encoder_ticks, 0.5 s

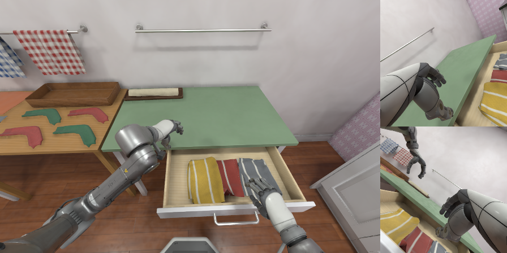R joints -47 26 -20 136 -43 -5 50, 329 -229 876, 66 17 -73, 70 20 68, 34, tips 14 26 134, 25 76 135, 6 76 135, -11 76 131. L joints 20 25 -38 137 12 -81 29, 528 68 942, 26 -16 -95, -81 49 -30, 64, tips 12 -11 134, 25 -91 136, 7 -91 135, -11 -92 131. Torso joints 729. Base. Head 0 46. Camera 132 -1 1429, 70 0 -72, 0 -100 0
1509,2343,1820,3600,1555,1993,2619,34,14,26,134,25,76,135,6,76,135,-11,76,131,2273,2337,1617,3603,2185,1127,2378,64,12,-11,134,25,-91,136,7,-91,135,-11,-92,131,729,0,0,2048,2048,2569

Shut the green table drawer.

1373,2076,1885,3519,1599,2275,2436,33,15,26,134,25,75,135,6,76,135,-11,76,131,2229,2327,1624,3626,2078,1108,2417,80,11,-3,134,25,-99,136,7,-99,135,-11,-99,131,729,0,0,2048,2048,2569
